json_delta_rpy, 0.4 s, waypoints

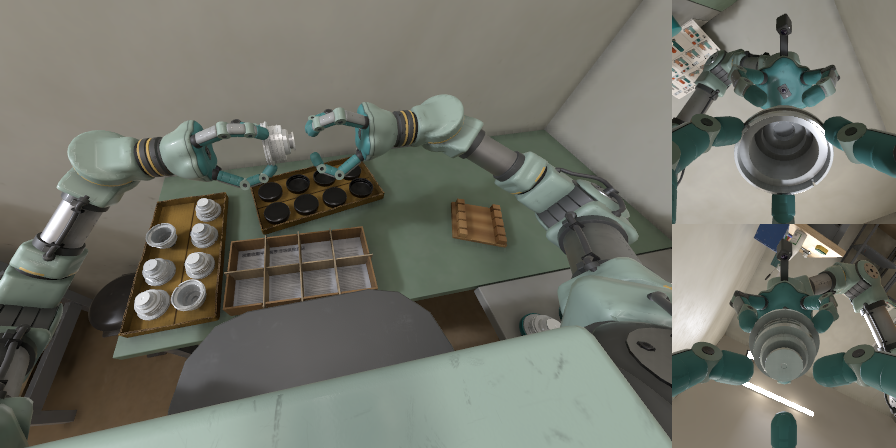R 459 -35 331, 0 100 0, -100 0 0, 43, tips 0 -30 133, 25 15 132, -25 14 132. L 459 38 331, 0 -100 0, 100 0 0, 61, tips 0 38 146, 33 -20 146, -33 -20 146. Base. Camera 97 -14 590, 57 -11 -81, -19 -98 0

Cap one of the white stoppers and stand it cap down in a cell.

{"right": {"position": {"x": -1.5, "y": 33.9, "z": 0.9}, "rotation": {"roll": 0.0, "pitch": 0.1, "yaw": 0.5}, "grip": 0.31, "thumb": {"thumb_x": 0.0, "thumb_y": 0.2, "thumb_z": -0.5}, "index": {"index_x": 0.5, "index_y": 0.5, "index_z": 0.5}, "middle": {"middle_x": -0.8, "middle_y": 0.5, "middle_z": 0.1}}, "left": {"position": {"x": 0.2, "y": 0.6, "z": 0.0}, "grip": 0.32, "thumb": {"thumb_x": 0.0, "thumb_y": -26.0, "thumb_z": -9.0}, "index": {"index_x": -33.7, "index_y": 19.5, "index_z": -17.0}, "middle": {"middle_x": 33.8, "middle_y": 19.1, "middle_z": -17.0}}}
